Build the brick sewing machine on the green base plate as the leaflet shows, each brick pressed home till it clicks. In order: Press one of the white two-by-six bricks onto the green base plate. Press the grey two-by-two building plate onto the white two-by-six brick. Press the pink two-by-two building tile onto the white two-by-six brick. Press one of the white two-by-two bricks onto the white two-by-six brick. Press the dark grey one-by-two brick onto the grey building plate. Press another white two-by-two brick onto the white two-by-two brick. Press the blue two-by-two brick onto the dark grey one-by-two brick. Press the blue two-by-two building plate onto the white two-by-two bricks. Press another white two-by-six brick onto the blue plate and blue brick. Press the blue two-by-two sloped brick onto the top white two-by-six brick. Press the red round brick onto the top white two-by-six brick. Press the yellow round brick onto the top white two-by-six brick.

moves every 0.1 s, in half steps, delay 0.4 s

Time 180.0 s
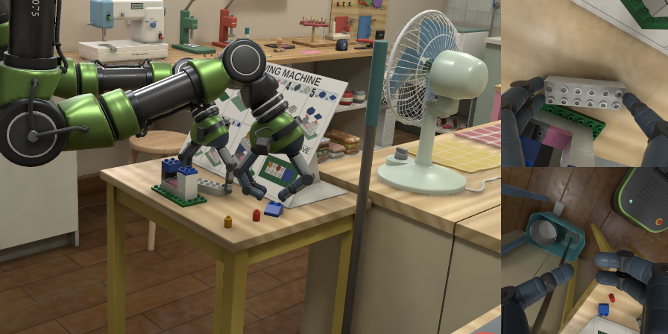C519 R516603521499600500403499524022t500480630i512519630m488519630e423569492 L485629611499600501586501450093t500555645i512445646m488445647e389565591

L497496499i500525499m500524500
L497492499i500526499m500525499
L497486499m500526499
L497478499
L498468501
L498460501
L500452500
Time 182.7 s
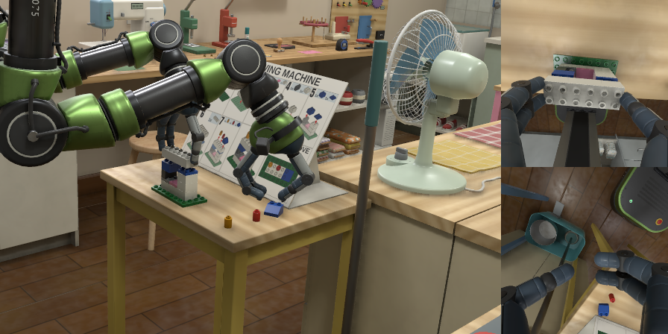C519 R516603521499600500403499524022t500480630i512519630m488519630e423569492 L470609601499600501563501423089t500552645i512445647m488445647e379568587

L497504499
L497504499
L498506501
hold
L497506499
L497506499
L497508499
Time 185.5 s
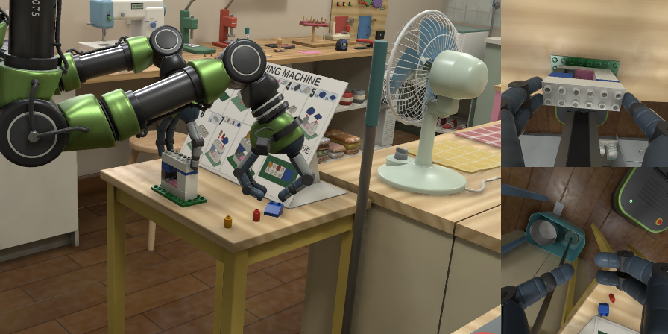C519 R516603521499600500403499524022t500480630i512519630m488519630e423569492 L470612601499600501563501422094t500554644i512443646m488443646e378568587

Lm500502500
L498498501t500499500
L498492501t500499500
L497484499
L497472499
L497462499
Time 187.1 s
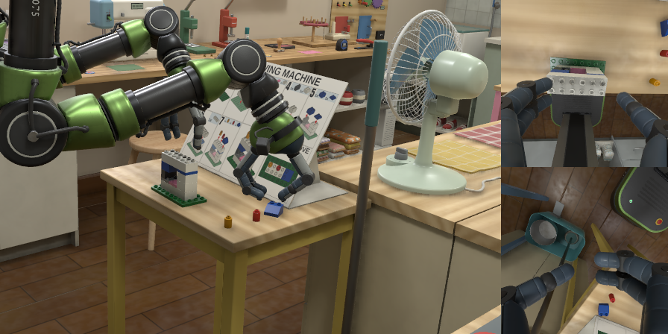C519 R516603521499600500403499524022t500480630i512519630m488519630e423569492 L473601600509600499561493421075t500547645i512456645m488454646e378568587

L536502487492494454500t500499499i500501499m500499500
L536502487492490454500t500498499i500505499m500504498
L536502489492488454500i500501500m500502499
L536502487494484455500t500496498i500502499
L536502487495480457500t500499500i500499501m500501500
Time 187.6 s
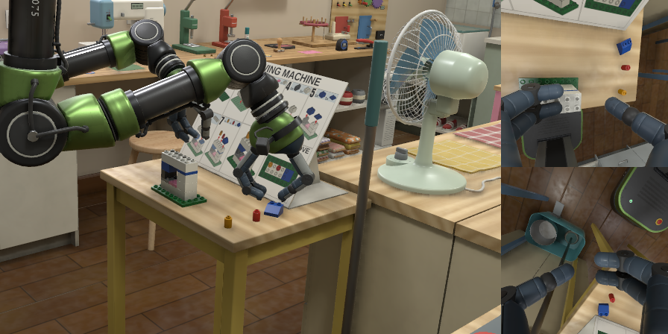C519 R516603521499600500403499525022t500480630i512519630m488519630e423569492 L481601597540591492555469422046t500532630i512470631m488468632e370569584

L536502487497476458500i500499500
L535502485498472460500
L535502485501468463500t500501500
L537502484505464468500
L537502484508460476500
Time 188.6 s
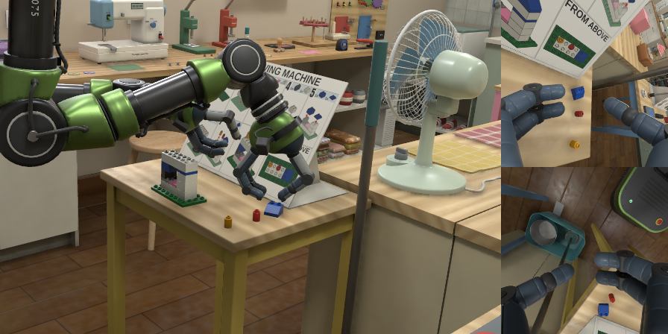C519 R516603521499600500403499525022t500480630i512519630m488519630e423569492 L499601591583555514551437442042t500530629i512471630m488471631e359569581

L511506496505488507500
L511510494505490509500
L511514494504490511500
L516518492506488515500
L528528490507484525500
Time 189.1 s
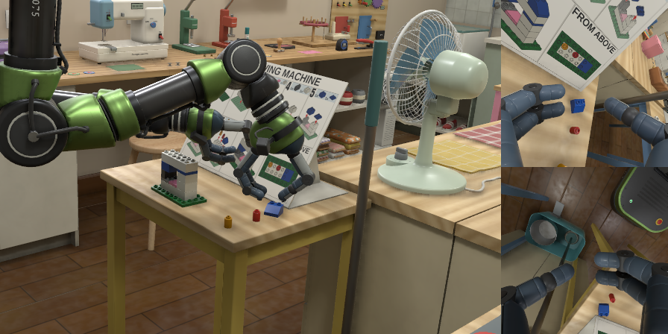C519 R516603521499600500403499524022t500480630i512519630m488519630e423569492 L504604590576555535565442450042t500530629i512471630m488471631e365569581

L536542487511482534500
L541552485511482541500
L543556484508486546500
L544554486507488547500
L541550485504492545500
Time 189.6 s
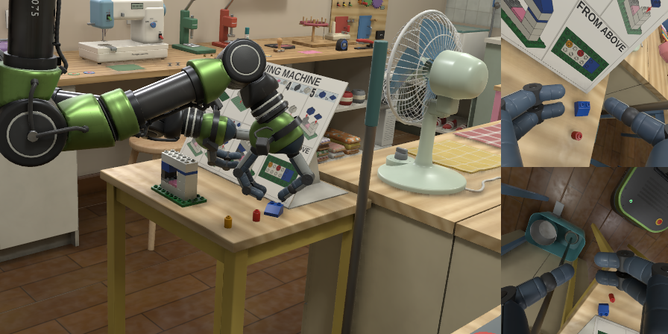C519 R516603521499600500403499525022t500480630i512519630m488519630e423569492 L509608589565561545575452455042t500530629i512471630m488471631e372569580

L539544485504494541500
L534536489503496537500
L529526492501498532500
L519516495500498523500
L509506497500500513500
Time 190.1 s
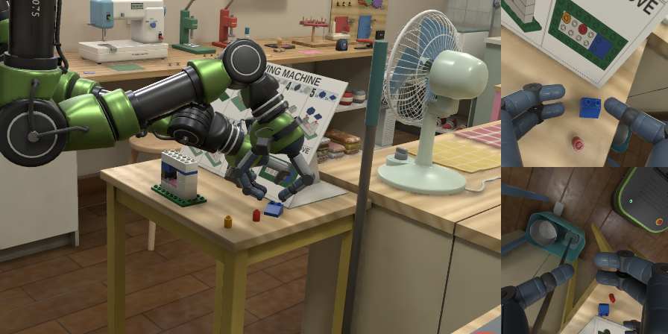C519 R516603521499600500403499524022t500480630i512519630m488519630e423569492 L517620586538574555590483460042t500530629i512471630m488471631e395563576

hold
hold
hold
hold
hold
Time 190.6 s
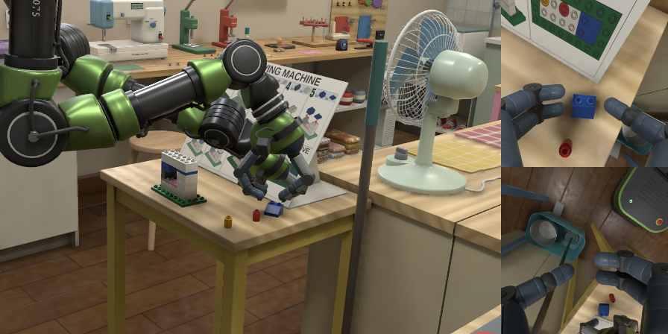C519 R516604521499600500403499525022t500480630i512519630m488519630e423569492 L522625584523579557592501462042t500530629i512471630m488471631e412555573

hold
L496498501
hold
L496498501
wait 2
L498506501
L498516501
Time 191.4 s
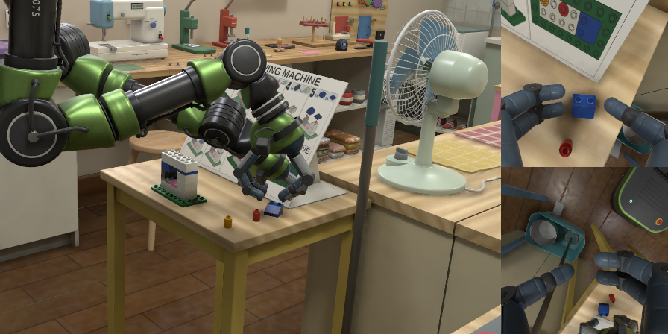C519 R516604521499600500403499525022t500480630i512519630m488519630e423569492 L522625584523579557592501461042t500530629i512471630m488471631e412555573

L498528501
L498534501t500496500i500504500m500504500
L497532499t500495500i500505500m500505500
L497522499498500501500t500495500m500505500
Lt500495500i500505500m500505500
Lt500495500i500505500m500505500
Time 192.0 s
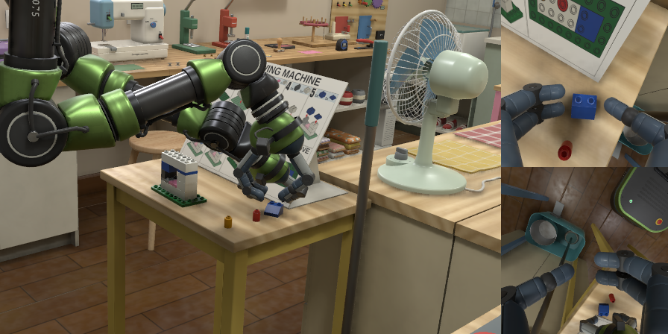C519 R516603521499600500403499525022t500480630i512519630m488519630e423569492 L522628584523579557592501461042t500530629i512471630m488471631e413554573

Lt500495500i500505500m500505500
Lt500501500i500505500m500500499
Lt500497499i500501500m500503499
Lt500490494i500506497m500507496
Lt500483490i500510495m500512495
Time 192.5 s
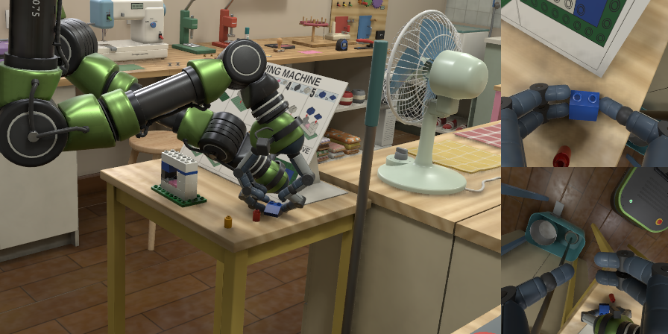C519 R516603521499600500403499524022t500480630i512519630m488519630e423569492 L522633584522579557592501461029t500524629i512478630m488477631e416552572

L497496503t500485491
L490492514502494499500t500487493i500511494m500512495
L483486528502486499500i500512494m500513494
L470478541502476499500
L460470547500468500500t500487494i500513493m500514494
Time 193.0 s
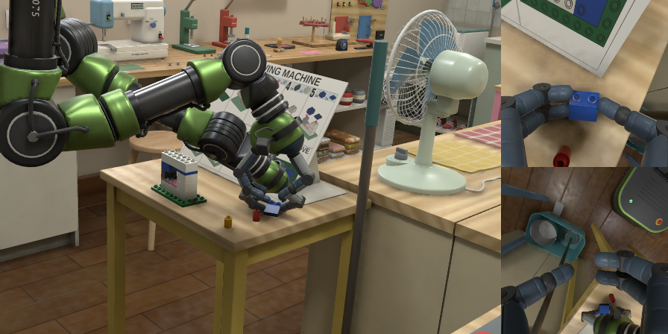C519 R516604521499600500403499524022t500480630i512519630m488519630e423569492 L522633584522579557592501461025t500521628i512479631m488478630e416552572

L449460547503462501500
L442452540503460501500i500514492m500515493
L439444531503458501500
L436442523503458501500t500486494
L435440513503456503500
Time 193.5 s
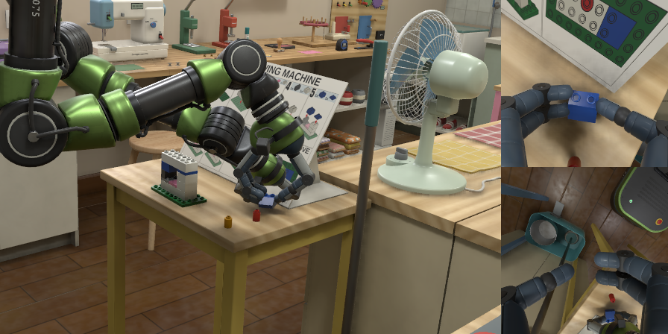C519 R516603521499600500403499524022t500480630i512519630m488519630e423569492 L518630590516579559596501472025t500520627i512479631m488478631e412554574

L432440506503456503500
L432442500503456503500
L428446497503456501500
L429452492503456501500
L428458490503456503500
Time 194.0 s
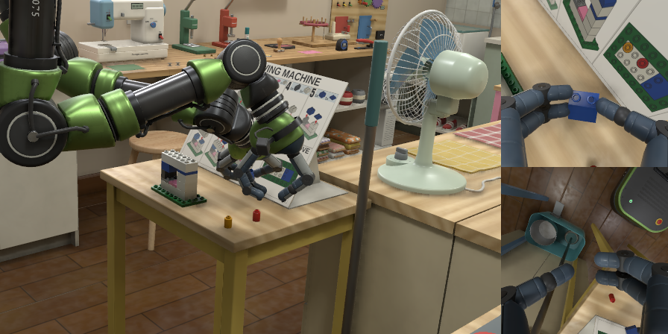C519 R516603521499600500403499524022t500480630i512519630m488519630e423569492 L505619597497578562600502503024t500520627i512479631m488478631e405559575

L428470490503456503500
L430478494503456503500
L433494497503458501500
L438504499503462501500
L448514502501468502500
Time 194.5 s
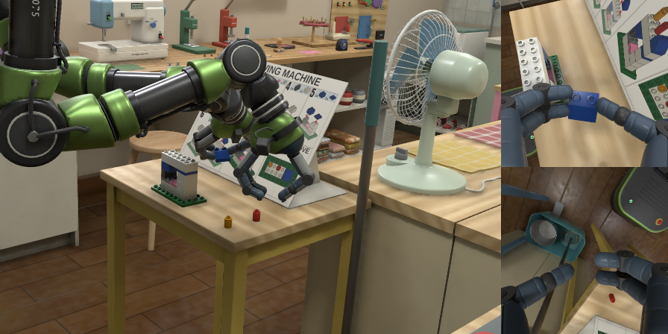C519 R516603521499600500403499525022t500480630i512519630m488519630e423569492 L490608597476578558594503534024t500520628i512479631m488478631e402560574

L459514504501474502500
L476510505
L488504502t500487495
L496500500501498502500
hold
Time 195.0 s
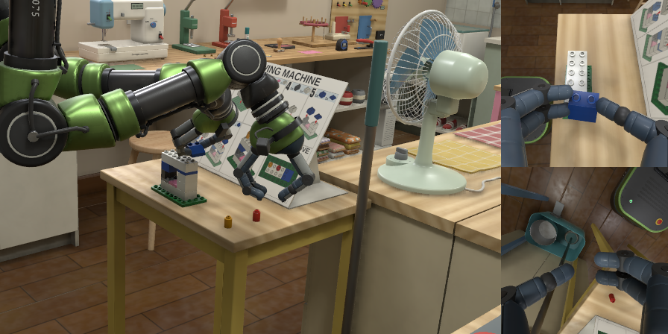C519 R516603521499600500403499524022t500480630i512519630m488519630e423569492 L476606596460577550580503560024t500520628i512479631m488478631e400561574

hold
hold
L496502501493500498500
L496504501489498498500
L496506501489498498500t500486493i500515491
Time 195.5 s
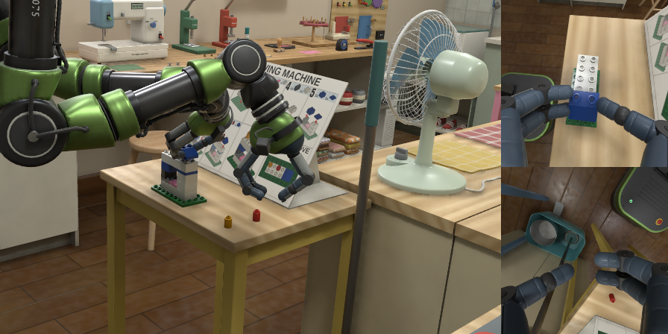C519 R516603521499600500403499524022t500480630i512519630m488519630e423569492 L473608596455576547575504565025t500521628i512479631m488478631e400561574

L496506501
L498506501
L498506501
L498506501
L496508500
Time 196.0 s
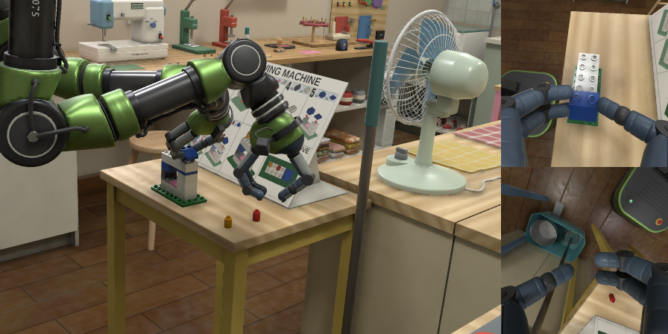C519 R516603521499600500403499524022t500480630i512519630m488519630e423569492 L473608596455578543575506566025t500521628i512479631m488479631e400561575

L496510500
L497512499
L498514501
L498512501
L496514500
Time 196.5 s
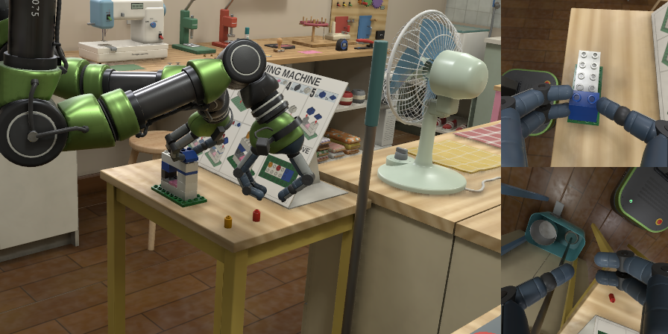C519 R516603521499600500403499524022t500480630i512519630m488519630e423569492 L473610597455579542575507566025t500521628i512479630m488479630e400561575

L496516500
hold
Lt500484491i500513495m500513495
hold
hold
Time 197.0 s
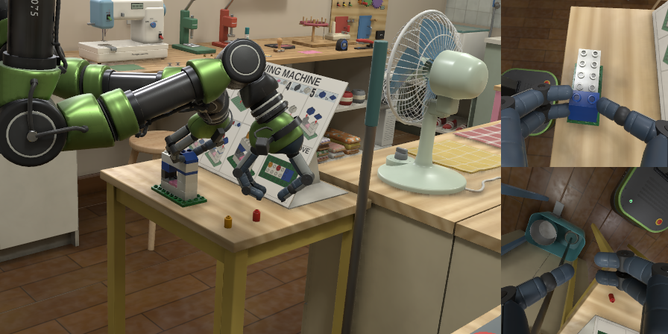C519 R516603521499600500403499524022t500480630i512519630m488519630e423569492 L473611597456579542575507566025t500521628i512479630m488479630e400561575

L496508500
L496502500t500488494i500510496m500510496
L496498500t500496498i500504499m500504499
L496496500t500501500i500499500m500499500
Lt500502500i500498500m500499500
Lt500503500i500496500m500497500
Lt500504500i500495500m500497500
Lm500497500
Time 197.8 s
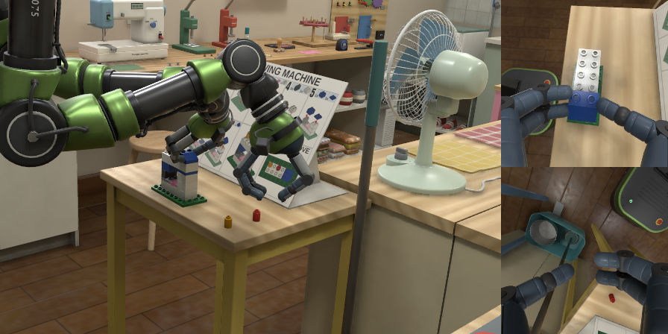C519 R516604521499600500403499525022t500480630i512519630m488519630e423569492 L473611597456579542575507566025t500520627i512479630m488478630e400561575

hold
L498498501t500500501i500501500m500501500
L498494501t500500501i500501500m500501500
L498488501
L498478501t500501501
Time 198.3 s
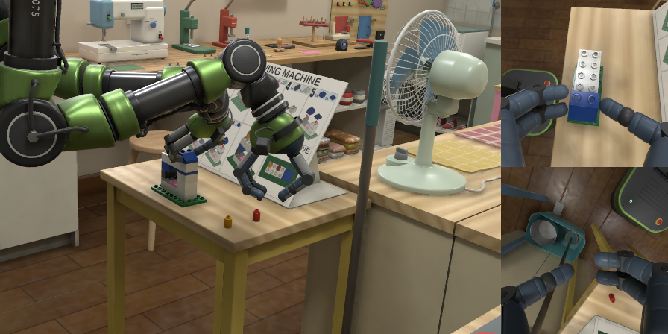C519 R516603521499600500403499525022t500480630i512519630m488519630e423569492 L473610596455579542575507566034t500525628i512474630m488474631e399561575

L494468500t500505501i500496501m500496500
L479458506499498496500t500508502i500493502m500493501
R497500503 L459452511499498492500
R495502517501500502500 L434446518500496487500
R493508532500500504500 L411444524499494485500
R493518556500500506500 L395444528498492484500
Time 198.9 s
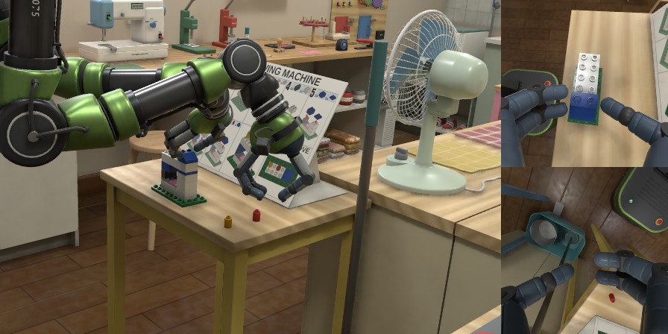C519 R516603521499600500403499524022t500480630i512519630m488519630e423569492 L473607597455579542575507566036t500527629i512474630m488474631e399561575

R492528576503500508500 L386446531500490483500
R491540591503498508500 L381450531499490481500
R489546598503498509500 L379456532499490481500
R489550602503498509500 L378466532499492481500
R491552602504500511500 L379478532499492481500
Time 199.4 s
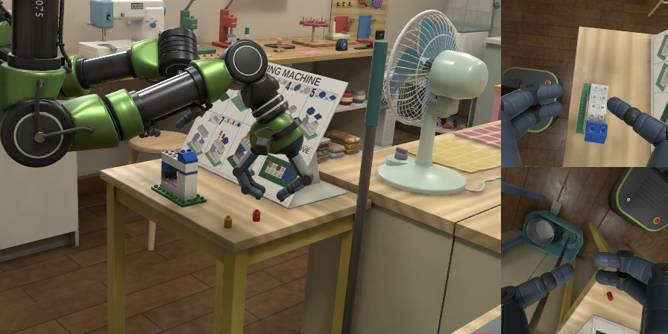C519 R516605526497600500403497525022t500480630i512519630m488519630e425569493 L460596601462583540573501568049t500534631i512468632m488468632e384567578

R489552602504500511500 L385488530500492483500
R491550602503500509500 L393494529500490483500
R489546598503500509500 L410496522499492485500
R491540591503500509500 L432498517500494489500
R492530576 L459498509
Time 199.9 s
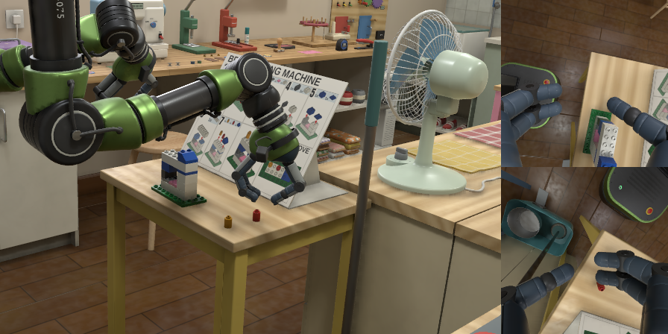C519 R514615547490599502403490523022t500480630i512519630m488519630e435569498 L435588608472589537568491573049t500534631i512468632m488468632e357569582

R494520558502498506500
R495510534
hold
L499500498
R500498500
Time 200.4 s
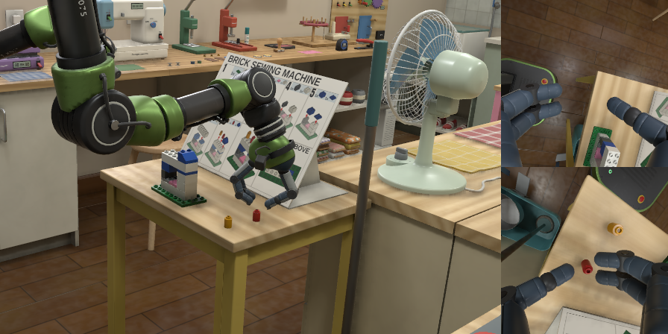C519 R513625567483598503404482523022t500480630i512519630m488519630e445568508 L417587613480592535563485576049t500534631i512468632m488468632e335565582

hold
hold
hold
hold
hold
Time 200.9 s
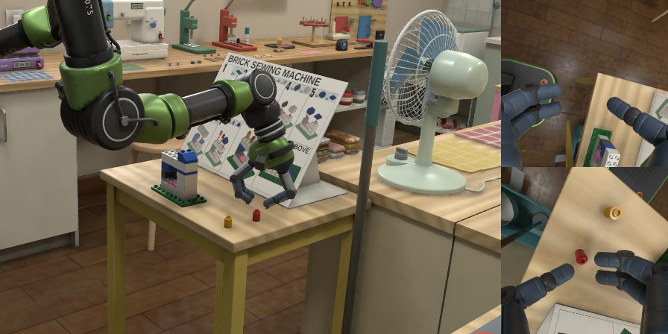C519 R512626572481598504404481522022t500480630i512519630m488519630e447567511 L417587613480591535563485576049t500534631i512468632m488468632e335565582

hold
R499500496 L499500496
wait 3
R497506499
R497516497
R496528495
R497534497502502499500t500504500i500496500m500496500
R497530499t500505500i500495500m500495500
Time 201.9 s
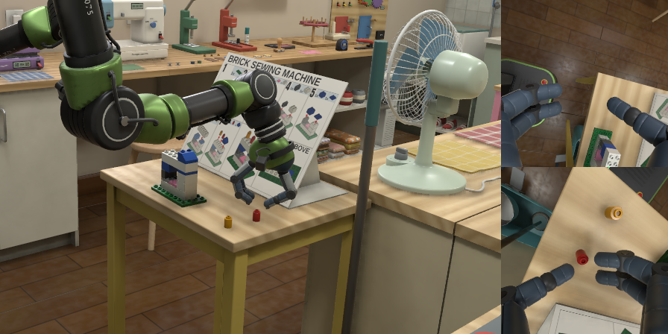C519 R512626572481598504404481522022t500480630i512519630m488519630e447567511 L417587613480591535563485576049t500534631i512468632m488468632e335565582

R497522499t500505500i500495500
R499512498t500505500i500495500m500495500
Rt500505500i500495500m500495500
R499500498t500505500i500495500m500495500
Rt500499500i500495500m500501500
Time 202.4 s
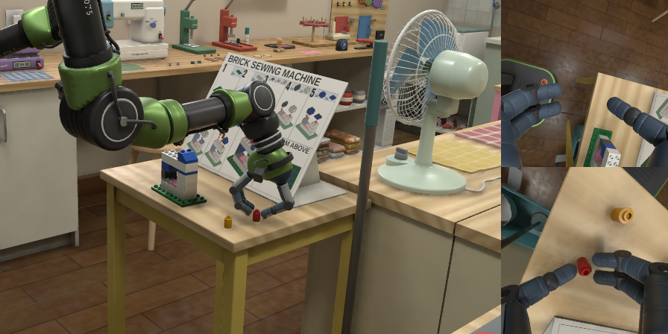C519 R512632571481598505405481523015t500484630i512516631m488516631e446567510 L417587613480591535563485576049t500534631i512468632m488468632e335565582

Ri500495500m500501499
Rt500502499i500500499m500498499
Rt500506497i500499499m500495498
Rt500509496i500498498m500493498
hold
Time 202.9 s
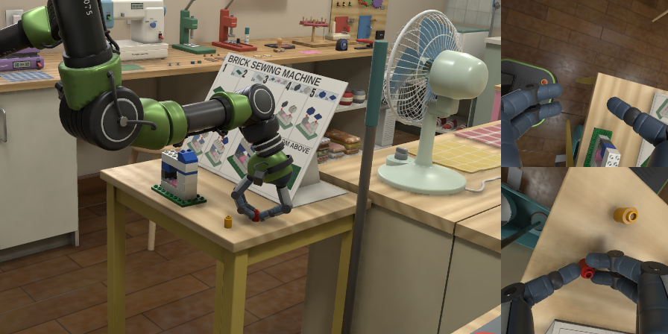C519 R512633571482598505405481523007t500487630i512510631m488513632e446567510 L417587613480591535563485576049t500534631i512468632m488468632e335565582

Rt500506497
Ri500497498m500493497
hold
Rm500493496
hold
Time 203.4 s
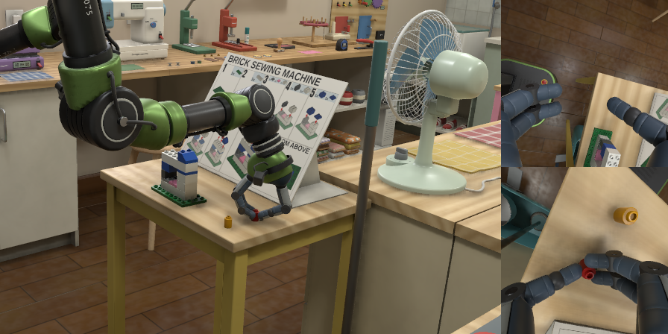C519 R512634571481598505405481523005t500489629i512509630m488513631e446567510 L417587613480591535563485576049t500534631i512468632m488468632e335565582

Rt500506497m500492496
R500496500
R499492498
R499488498
R497482499t500506496
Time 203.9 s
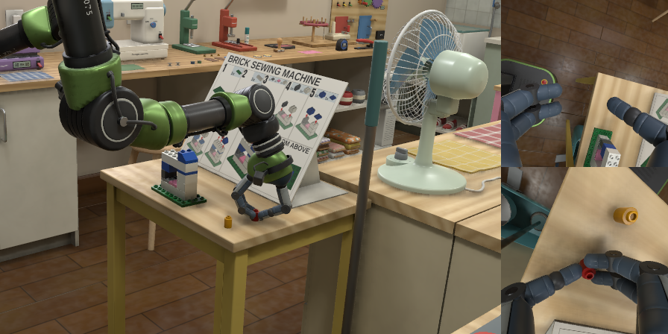C519 R512634571481598505405481523004t500489629i512508630m488513631e446567510 L417587613480591535563485576049t500534631i512468632m488468632e335565582

R497474499i500497499
R498466501t500507496
R496458501m500491495
R486452507498498501500i500497498
R471446519498496501500
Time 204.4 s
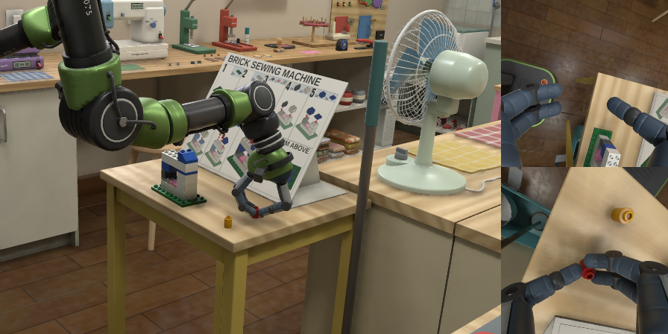C519 R512631571482598505405481523004t500490629i512508630m488513631e446567510 L417587613480591535563485576049t500534631i512468632m488468632e335565582

R451442535501494502500
R434440548501492502500
R422438554501490502500
R415438559501488502500
R412440562501488502500
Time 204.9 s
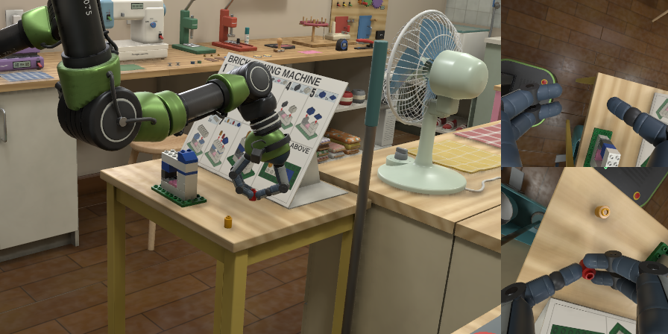C519 R509622573481598504404481522004t500490629i512507629m488513631e446567510 L417587613480591535563485576049t500534631i512468632m488468632e335565582

R410442563501490502500
R410446563499490503500
R412450562499490503500
R416458561501490502500
R421464557501490502500
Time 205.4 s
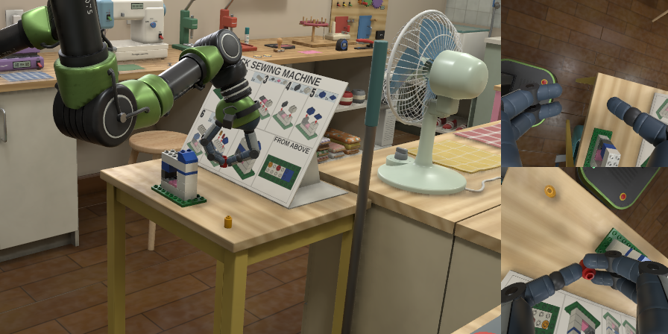C519 R492609586481598503403480514004t500490629i512507629m488513631e443567513 L417587613480591535563485576049t500534631i512468632m488468632e335565582

R434480546501492502500
R449496534501494502500
R468516518
R486530507501498502500
R496540501
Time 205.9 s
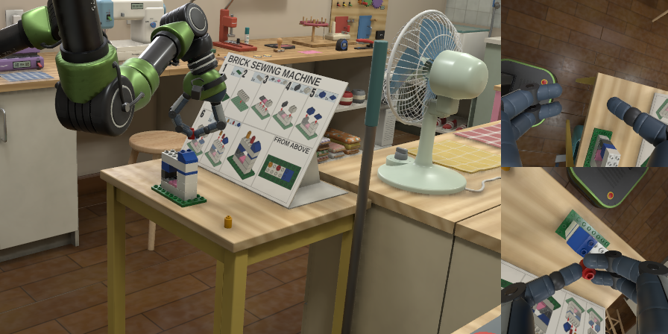C519 R475599600480598501402480507004t500490629i512507629m488513631e442566521 L417587613480591535563485576049t500534631i512468632m488468632e335565582

R499542498
R499536498
R499526498i500498499m500490494
R499514498
hold
